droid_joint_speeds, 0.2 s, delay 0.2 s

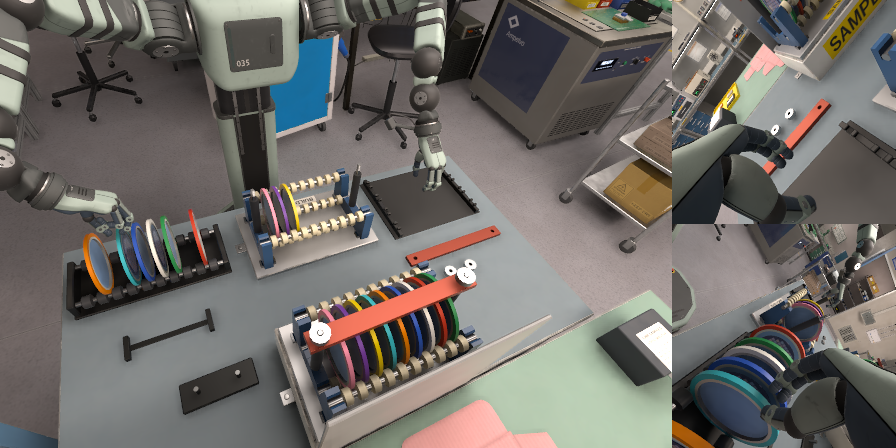R joints 139 47 -4 76 -16 -65 -113, 497 -401 157, 17 2 -99, 2 100 3, 11, tips 13 27 104, 20 51 105, 6 51 105, -8 34 55. L joints 132 47 31 106 35 10 -38, 552 296 118, 0 0 -100, -100 0 0, 41, tips 12 -13 104, 20 -66 105, 5 -66 105, -8 -34 55. Torso joints 767. Base. Camera 1041 -228 734, -55 32 -77, 41 91 9

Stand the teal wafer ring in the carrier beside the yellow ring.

[-0.08, 0.01, 0.02, -0.01, -0.02, 0.04, -0.02, 0.85, 0.000, 0.000, 0.000, 0.000, 0.000, 0.000, 0.000, 0.000, 0.000, 0.000, 0.000, 0.000, 0.00, 0.00, 0.00, 0.00, 0.00, 0.00, 0.00, 0.48, 0.000, 0.000, 0.000, 0.000, 0.000, 0.000, 0.000, 0.000, 0.000, 0.000, 0.000, 0.000, 0.000, 0.000, 0.000, 0.00]
